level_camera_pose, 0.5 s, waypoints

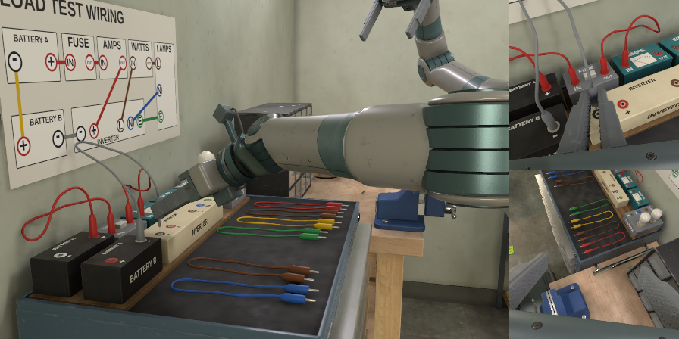R 348 -83 1368, -46 77 -45, -69 0 72, 128. L -163 240 849, -74 50 45, 52 0 85, 11. Base. Camera 344, 0 20 98, 100 1 0
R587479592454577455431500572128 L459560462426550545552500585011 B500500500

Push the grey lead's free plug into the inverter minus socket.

L459561463426550545552500586000
